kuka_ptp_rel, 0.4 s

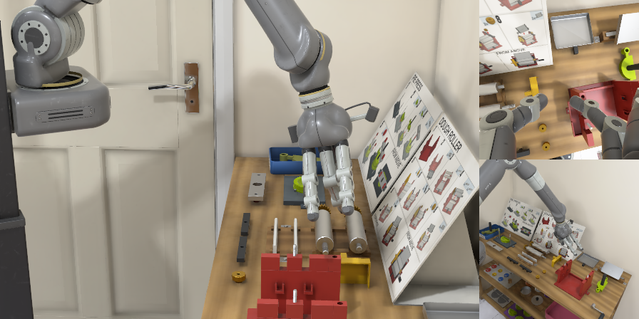R joints 38 39 -13 102 11 25 62, 479 -483 1014, 19 -26 -95, -66 -75 7, 35, tips 0 -31 175, 30 122 160, 0 28 178, -30 124 157. Torso joints 887. Base. Camera -260 -1647 1551, 39 86 -32, 91 -41 0

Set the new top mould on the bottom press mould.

PTP_REL {A1 4.62, A2 3.82, A3 -2.71, A4 -5.38, A5 1.33, A6 -2.93, A7 6.97}
SET_torso({t1 -1.0})
